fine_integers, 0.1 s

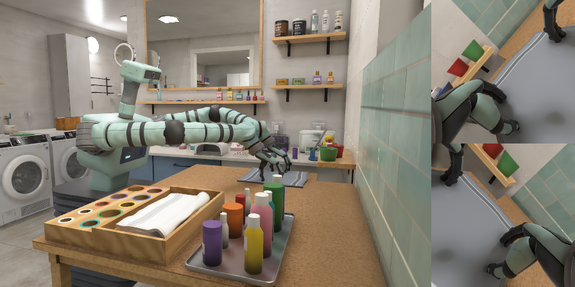R 713 43 14, 1 0 -100, 100 -6 1, 46, tips 13 11 104, 18 69 105, 3 70 105. L 724 220 14, 1 0 -100, -100 6 -1, 46, tips 12 -11 104, 18 -69 105, 3 -69 105. Base. Camera 881 -1078 307, -33 94 -14, 94 33 0
71320,4328,1417,22868,21486,70,4614,1265,1069,10406,1757,6933,10519,328,6954,10525,72424,21994,1429,-21515,22825,-60,4556,1214,-1057,10450,1761,-6862,10516,344,-6884,10481,0,0,0

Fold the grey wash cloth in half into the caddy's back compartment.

71328,4382,1053,22899,21505,15,4605,1266,980,10506,1761,6885,10521,333,6896,10537,72441,21957,1187,-21522,22854,-23,4645,1250,-1024,10456,1765,-6906,10515,357,-6824,10493,-1,-1,-1
